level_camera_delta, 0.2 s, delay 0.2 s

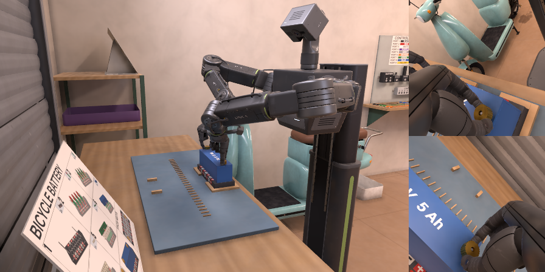R 8 346 1143, 1 100 0, -90 1 -43, 8, tips 13 25 104, 13 53 105, 6 38 53, -8 35 48, -18 34 43. L 63 347 970, -1 100 -1, -22 -1 -98, 8, tips 13 -26 104, 13 -54 106, 5 -38 53, -8 -35 47, -18 -35 43. Base. Camera 461, 0 26 97, 100 1 0

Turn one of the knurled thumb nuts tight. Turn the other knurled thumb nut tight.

R500499500500529502503t499498500i500502500m500500500r500499500l500500501 L501500500501530498503t501503500i500498500m500501500r500501500l501501501 B500500500
